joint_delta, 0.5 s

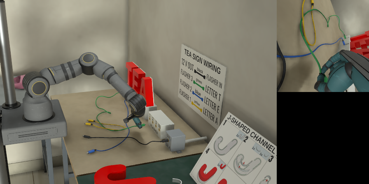R joints -10 70 -59 84 -85 -92 14, 523 -114 38, 33 0 -94, -1 100 0, 0, tips 14 30 90, 16 45 92, 5 37 54. Torso joints 569. Base. Camera -7 -1552 839, 32 87 -37, 94 -33 2

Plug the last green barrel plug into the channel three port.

R500502502498503503500501t501504499i501497499m500500502
